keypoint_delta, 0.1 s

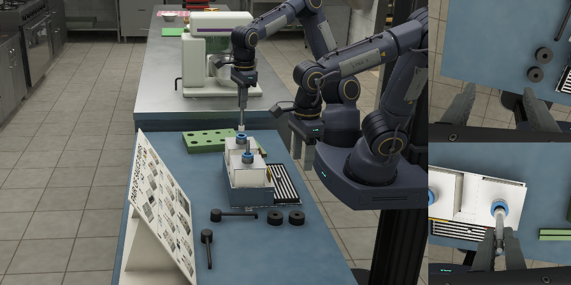R 101 542 1554, 0 100 0, -34 0 94, 11. L 236 549 1143, 0 100 0, -25 0 97, 58. Base. Camera 820, 1 40 92, 100 -1 0

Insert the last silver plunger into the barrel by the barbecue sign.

R500505500496500509503500489 L500500500 B500500500
